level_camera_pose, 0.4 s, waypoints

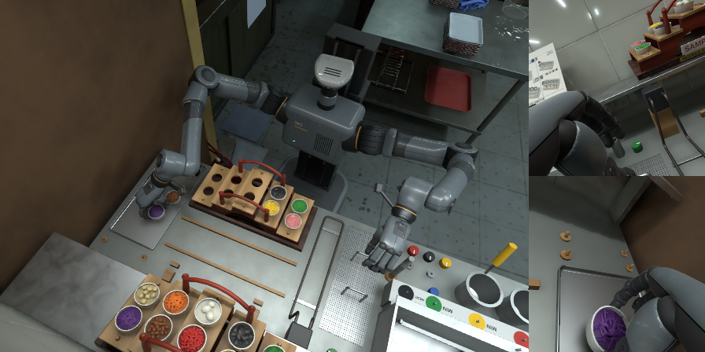R -352 1035 525, 0 100 0, -87 0 -49, 32, tips 16 12 124, 26 78 125, 6 44 70, -13 40 62. L 318 889 313, -38 88 -30, 25 41 88, 36, tips 17 -20 124, 26 -73 125, 6 -73 125, -15 -73 121. Base. Camera 1869, 2 84 55, 100 -3 0
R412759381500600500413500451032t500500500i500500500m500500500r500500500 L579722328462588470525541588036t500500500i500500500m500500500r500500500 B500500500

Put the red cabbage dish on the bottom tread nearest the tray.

R412756381500600500412500452018t502506500i499494500m500500496r500501497 L580722328462588470525541588037i500499500
